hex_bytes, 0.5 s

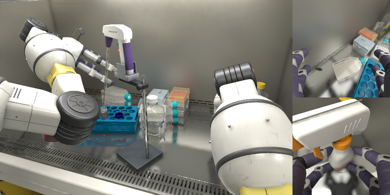R 346 427 671, 40 72 56, 82 0 -58, 56, tips 30 -35 234, 29 47 235, -29 31 232, -29 -43 234. L -216 282 986, 71 60 36, 44 1 -90, 202, tips 29 117 235, 29 -117 234, -29 -117 234, -29 117 234. Camera 501, -2 41 91, 100 5 0

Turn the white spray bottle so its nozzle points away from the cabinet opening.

7FC7F17FB5117ECB08CBE800800800800800800800800800800800800801801801800800800000800800800800800800800800800800800800
